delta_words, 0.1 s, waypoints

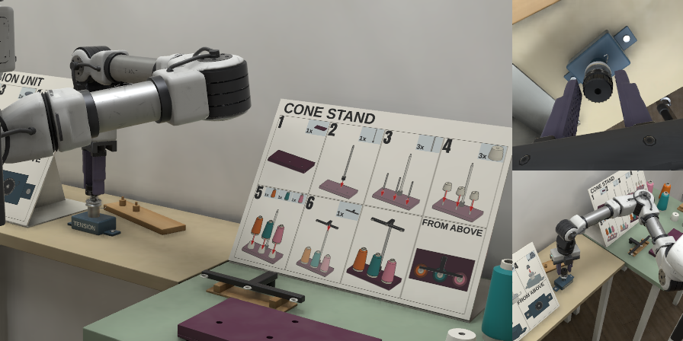R -287 393 1536, 0 100 0, 52 1 -86, 36. Camera 479, 1 23 97, 100 -4 0

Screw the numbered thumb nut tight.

R up 1 near 1 ccw 49
